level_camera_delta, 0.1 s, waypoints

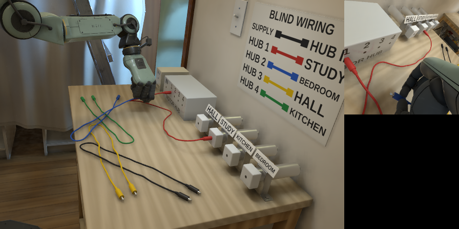R -70 432 989, -10 99 13, 62 16 -77, 0, tips 21 44 127, 25 67 130, 8 53 76, -14 51 68. Base. Camera 1315, 5 44 90, 99 -11 0

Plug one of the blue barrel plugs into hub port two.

R515483507516517507500t504518491i504482487m500499501r500500500 B500500500
